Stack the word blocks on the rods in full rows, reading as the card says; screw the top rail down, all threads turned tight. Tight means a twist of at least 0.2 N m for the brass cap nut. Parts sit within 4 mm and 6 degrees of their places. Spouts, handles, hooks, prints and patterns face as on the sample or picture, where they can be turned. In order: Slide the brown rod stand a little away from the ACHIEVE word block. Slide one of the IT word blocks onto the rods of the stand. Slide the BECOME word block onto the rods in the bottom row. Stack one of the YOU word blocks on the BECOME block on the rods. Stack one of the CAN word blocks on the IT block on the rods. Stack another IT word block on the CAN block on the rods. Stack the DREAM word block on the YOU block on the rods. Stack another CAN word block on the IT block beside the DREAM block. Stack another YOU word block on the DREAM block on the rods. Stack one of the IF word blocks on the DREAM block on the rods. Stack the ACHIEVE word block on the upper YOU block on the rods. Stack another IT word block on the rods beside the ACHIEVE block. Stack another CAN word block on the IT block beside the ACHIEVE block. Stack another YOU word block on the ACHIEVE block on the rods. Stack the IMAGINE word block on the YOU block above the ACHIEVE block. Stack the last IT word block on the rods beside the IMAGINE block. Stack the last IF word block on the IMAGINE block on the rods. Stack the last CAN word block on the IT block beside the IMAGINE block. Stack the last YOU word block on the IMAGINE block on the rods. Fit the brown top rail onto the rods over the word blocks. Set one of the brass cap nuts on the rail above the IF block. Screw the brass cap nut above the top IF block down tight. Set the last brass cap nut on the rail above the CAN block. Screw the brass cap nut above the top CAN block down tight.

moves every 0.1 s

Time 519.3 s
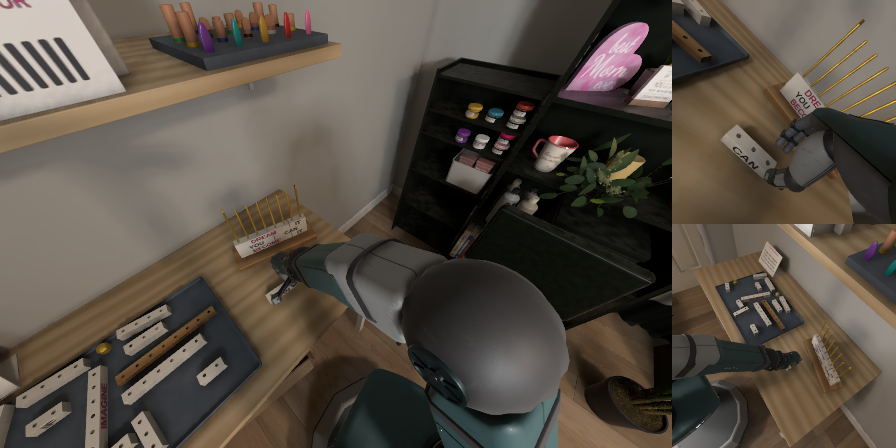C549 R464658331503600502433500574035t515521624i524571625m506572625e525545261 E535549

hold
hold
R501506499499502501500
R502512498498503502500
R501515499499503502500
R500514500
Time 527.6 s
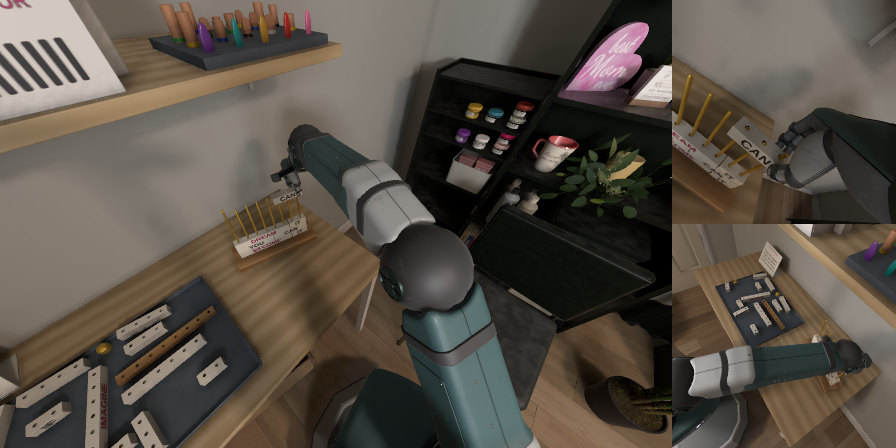C549 R469615386503600504450498587020t515528624i523563625m506563625e526558282 E535549

R503511501497511507500
R504510501496513509500
R504509501496514510500m500496499
R504510502496515510500i499499500
R505511502496515510500
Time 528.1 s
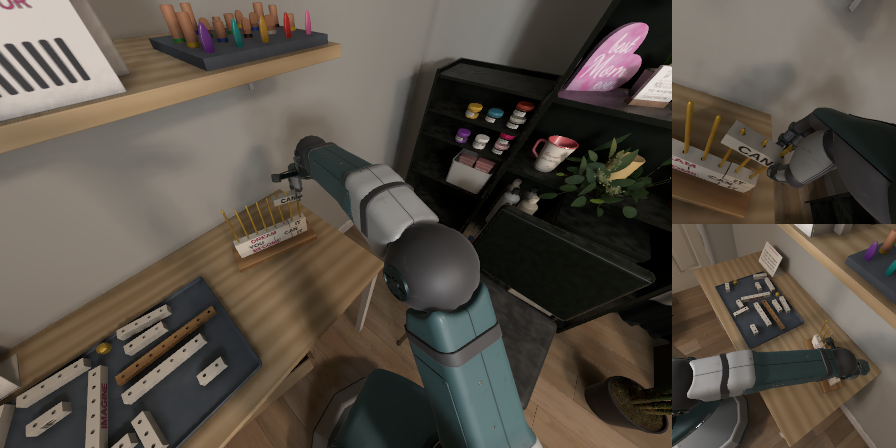C549 R470620386487599498471498596021t514528625i523562625m507564626e527557281 E535549

R505512501496513509500
R504514501496511508500
R502517501498507505500
R502519501t500502500i501498500
R502523500t500501500m500499500
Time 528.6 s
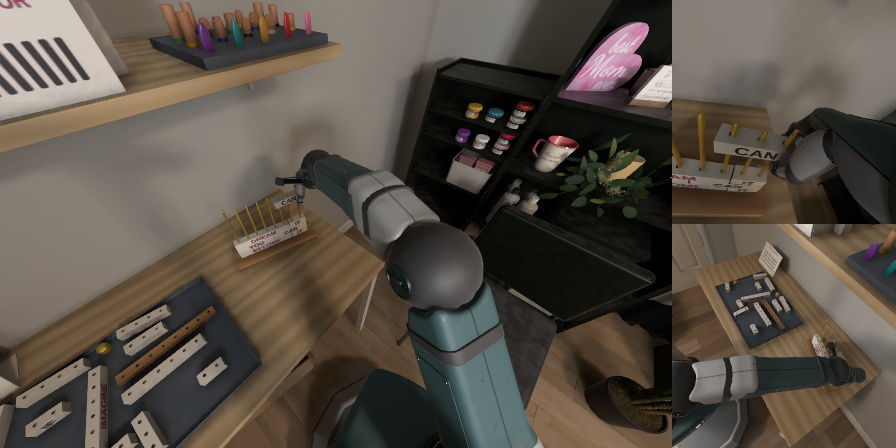C549 R471628386476597497487500599011t516534623i523561625m506559625e528557282 E535549

R501524500500500500500t500502500i500498500m500498500
R500516500t500503499i500498499
Rt500503499i500498499m500498499
Ri500498499m500498499
Rt500502500i500499500
Rt500499500i500501500m500501500
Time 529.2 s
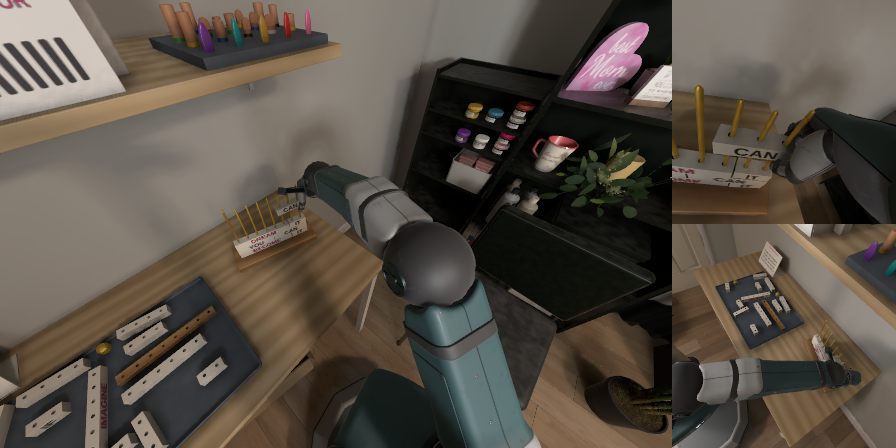C549 R471635386476597497487500599006t515536623i523558624m506556624e527559283 E535549

Rt500493501i500507501m500508501
R500499500t500488501i500512501m500514501
Rt500488501i500511501m500513501
hold
hold
